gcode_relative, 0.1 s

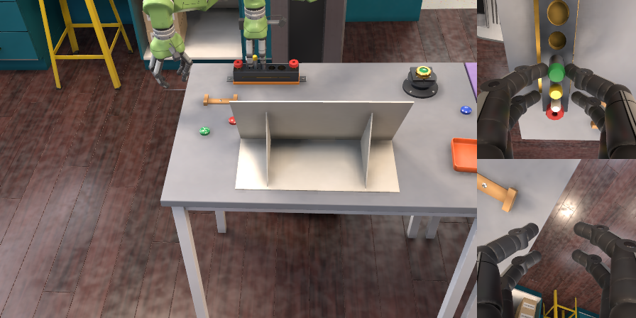R 536 -312 960, 0 0 -100, 65 -76 0, 39, tips 18 -27 147, 18 27 147, -18 27 147, -18 -27 146. L 382 -90 946, 0 0 -100, 99 15 0, 16, tips 18 15 147, 18 -17 147, -18 -27 147, -18 27 147. Base. Camera 1777 244 1961, -67 -20 -71, -23 97 -6

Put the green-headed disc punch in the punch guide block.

T1 G91 G1 X0.0 Y0.0 Z0.0 A0.0 B0.0 C0.0 S38.2
T2 G91 G1 X-0.1 Y-0.5 Z4.4 A0.0 B0.0 C0.0 S18.9
T2 M100 (thumb) 0.0 0.9 -0.3
T2 M100 (index) 0.0 -1.0 -0.3
T2 M100 (middle) 0.0 -1.0 0.0
T2 M100 (ring) 0.0 1.0 0.0
